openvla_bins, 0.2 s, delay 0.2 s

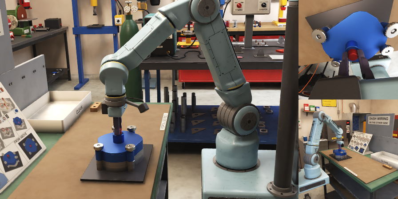R -101 98 1157, 2 95 30, 12 -30 95, 21. Base. Camera 563, -3 -95 -30

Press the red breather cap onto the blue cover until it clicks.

128 129 128 128 127 128 126 128 128 128
